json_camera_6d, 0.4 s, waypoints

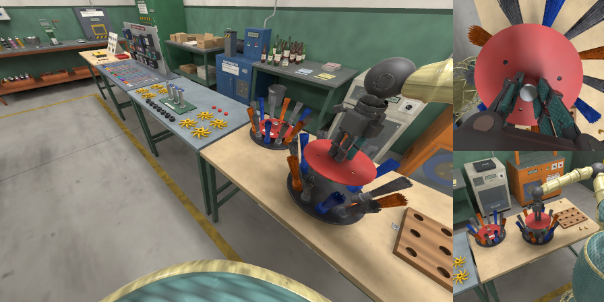R 373 6 536, 0 75 66, 96 -18 21, 30. Base. Camera 628, 0 -75 -67
{"arm": {"position": [0.373, 0.006, 0.536], "rotation": [-0.277, -0.637, 0.719, 0.961, -0.180, 0.210], "gripper": 0.030}, "base": [0.000, 0.000, 0.000]}

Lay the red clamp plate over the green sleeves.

{"arm": {"position": [0.406, 0.061, 0.604], "rotation": [-0.237, -0.648, 0.724, 0.972, -0.157, 0.177], "gripper": 0.020}, "base": [0.000, 0.000, 0.000]}
